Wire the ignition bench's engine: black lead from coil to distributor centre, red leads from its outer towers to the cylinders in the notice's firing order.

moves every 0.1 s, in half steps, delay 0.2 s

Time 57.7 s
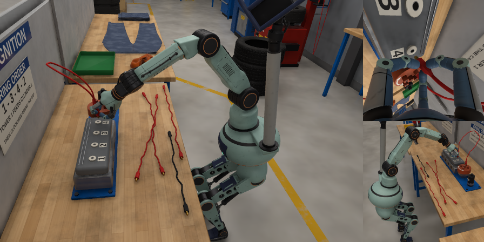C533 R415666517433572519431430519016t500483632i515506632m486507632e528590541

hold
hold
Ri485500491m513497492
hold
hold
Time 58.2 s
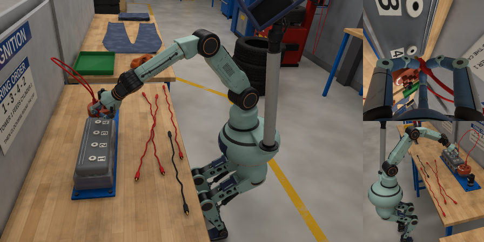C533 R415666517433572519431430519016t500483632i515506632m486507632e528590541

hold
Rm513498492
Ri486499491
R500502500
R500508497497500497500
R500516497493500496500
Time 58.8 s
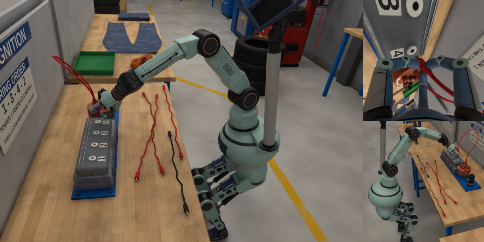C533 R415666517433572519431430519017t500483632i514507632m486507632e528590541

R500518497493502496500
R498516499493502496500
R498510499494500498500
R500504500
hold
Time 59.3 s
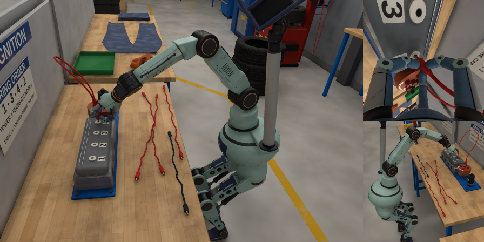C533 R415670516435575515429433523017t500483632i514506632m486507632e527591541

hold
R494504508
R488508514
R491508511
hold
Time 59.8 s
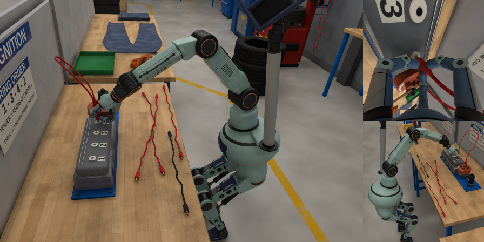C533 R414671517435575515429434524017t500483632i514506632m486507632e526591541

hold
R497502500
hold
hold
Rt500500501i486497491
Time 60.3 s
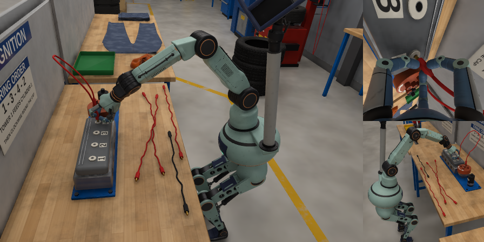C533 R413671518435575514429434524017t500483632i514508632m486507632e526592541

hold
hold
hold
hold
hold
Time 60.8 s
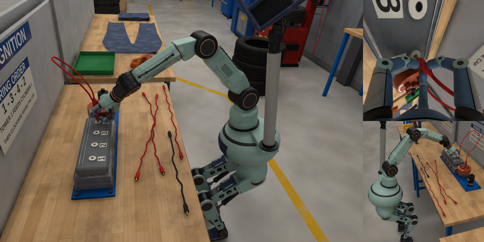C533 R413671518435575514429434524017t500482632i514508632m486507632e526592541

R500504497
R502506494
R502510494
R503512497
R501516498t500501500
R500520500t500505496i490495494m510494494
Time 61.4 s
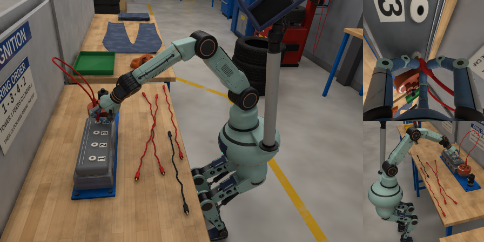C533 R414672517435575514429434524017t500482632i514507631m486508631e526592541

R500518500
Rt500503497
Ri489495494m511495494
hold
Rt500501500
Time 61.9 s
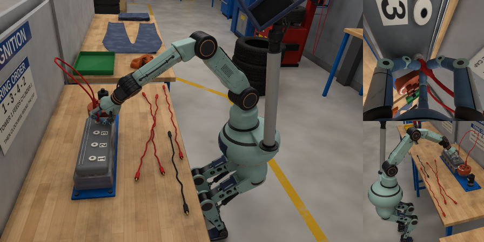C533 R414674517435575514429434524016t500485630i514507631m485507631e525592541

hold
hold
Ri488496493m512496493
hold
Rt500500501
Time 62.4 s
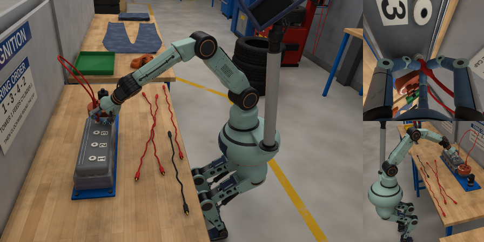C533 R414674517435575514429434524016t500485629i514507631m486507631e525592541

hold
hold
R500506500i494498497m506498497
R503504500t500500499i499500500m501500500
R511500499t500498500i502501500m498501500
R525494495t500495500i503502500m496502500
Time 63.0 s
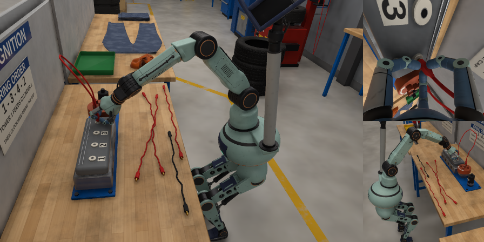C533 R414674517435575514429434524016t500485630i514507631m486507631e526592541

R546482489
R565472491501500498500i502502500
R572468513512494495500t500498502i502502501m498501501
R570470541525486489500t500498502m499502501
R564482569535480483500t500498502
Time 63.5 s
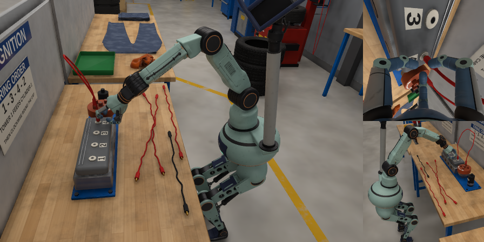C533 R424670515435575515429434523024t500480630i518509631m482509631e532586542

R556496589542476478500i501501501m499501501
R554502597545472475500
R553502599543472473500
R553500599540472471500t500499500
R551502598540472468500
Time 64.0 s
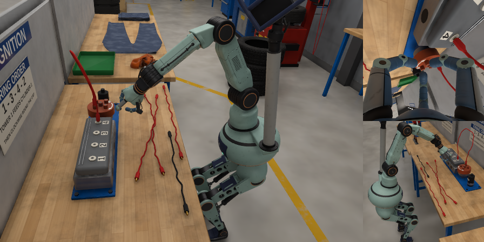C533 R441667534443578527418444488028t500478632i519511633m481511633e545577549

R550504599538472467500
R549504601535472464500
R546504601534472463500
R543508601532470462500
R539510603530470458500
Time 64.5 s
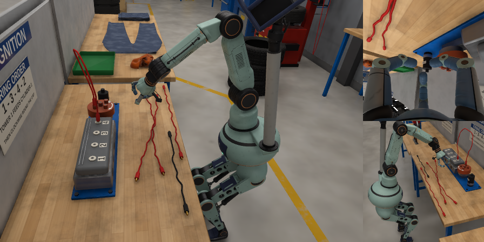C533 R456668561457580542416480450029t500477632i519511633m480511633e553573556

R536512606529470456500
R531518607524470455500
R525520607521470453500
R517522608519470453500
R511526608516468453500
